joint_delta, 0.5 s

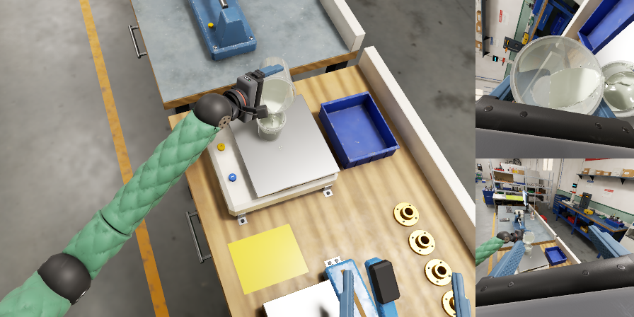R joints 65 74 -42 140 36 -53 -141, 670 -290 613, 95 30 -7, 31 -87 38, 110. L joints 48 5 -21 68 28 -41 95, 1139 45 243, 86 -39 -32, -38 -7 -92, 96. Torso joints 799. Camera 490 -154 1128, 42 19 -89, 44 -90 1

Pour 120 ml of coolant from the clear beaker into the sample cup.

L512493514495519425536490
